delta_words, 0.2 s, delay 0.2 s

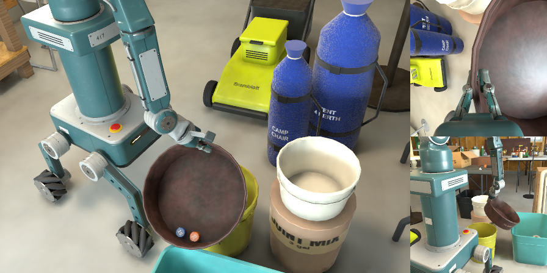R -48 769 811, 56 79 25, -34 49 -80, 3. Base. Camera 1305, -5 67 74, 100 7 0

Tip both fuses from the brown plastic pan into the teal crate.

R right 23 up 46 near 96 tipaway 13 cw 16 tipright 7 close 3 B500500500
